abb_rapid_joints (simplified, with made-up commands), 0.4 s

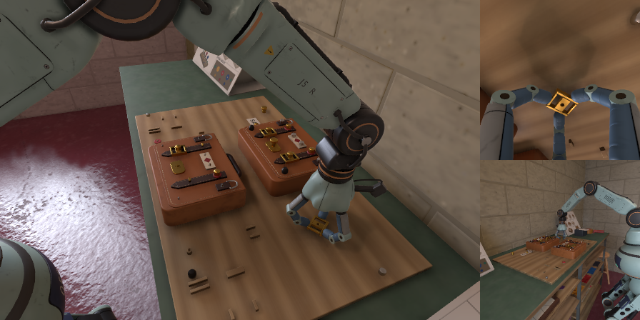R joints 26 46 77 5 50 134, 524 -269 27, 1 0 -100, -96 -28 -1, 34, tips 0 -22 131, 23 14 132, -22 11 132. Torso joints 279. Base. Camera 146 -437 503, 52 58 -63, 76 -65 3
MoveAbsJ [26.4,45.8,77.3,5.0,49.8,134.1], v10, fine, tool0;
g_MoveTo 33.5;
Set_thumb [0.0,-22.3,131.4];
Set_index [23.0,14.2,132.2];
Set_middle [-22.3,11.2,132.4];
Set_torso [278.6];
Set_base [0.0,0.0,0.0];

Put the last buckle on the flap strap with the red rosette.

MoveAbsJ [26.5,45.0,77.4,4.9,50.6,133.7], v20, fine, tool0;
g_MoveTo 18.5;
Set_thumb [0.0,-21.0,131.0];
Set_index [14.6,12.9,128.9];
Set_middle [-13.4,9.0,128.3];
Set_base [0.1,0.1,0.0];
